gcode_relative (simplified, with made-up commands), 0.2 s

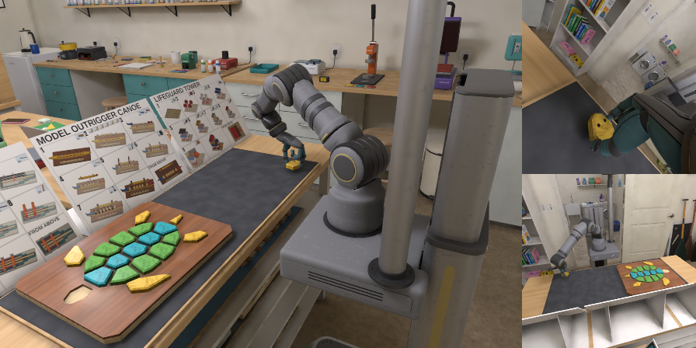R 356 -309 41, 0 0 -100, -100 -3 0, 23, tips 13 14 104, 13 63 105, 6 37 55. Base. Camera -137 804 589, 44 -78 -44, -88 -47 -4

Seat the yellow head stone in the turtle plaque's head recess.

G91 G1 X8.4 Y24.4 Z19.1 A0.0 B0.0 C6.3 S8.9
